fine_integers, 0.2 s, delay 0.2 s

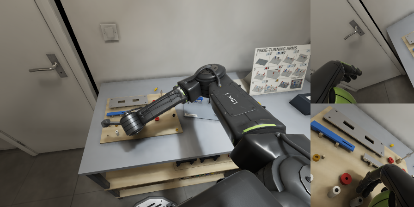R 451 -83 40, 0 0 -100, 92 -40 0, 26, tips 15 26 124, 24 67 126, 7 67 125, -10 41 66, -21 39 59. L 378 274 375, 0 0 -100, -100 0 0, 96, tips 15 12 123, 21 -106 124, 4 -106 125, -13 -107 122, -28 -104 102. Base. Head -23 46. Camera 97 -30 579, 64 -27 -72, -39 -92 0
45057,-8256,3953,26291,17195,-33,2555,1544,2644,12425,2356,6711,12581,656,6687,12487,-999,4062,6610,-2092,3919,5937,37824,27405,37467,22220,-22171,7,9600,1502,1196,12309,2111,-10564,12424,399,-10618,12530,-1256,-10691,12154,-2815,-10437,10222,0,0,0,-4004,7979

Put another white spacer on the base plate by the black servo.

45088,-8192,3797,26288,17195,3,1612,1544,3144,12425,2356,6011,12481,656,6287,12487,-1004,4061,6548,-2118,3913,5906,37792,27433,37473,22219,-22170,8,9600,1500,1196,12309,2112,-10564,12424,399,-10618,12530,-1257,-10692,12154,-2816,-10437,10222,3,5,1,-4000,7978
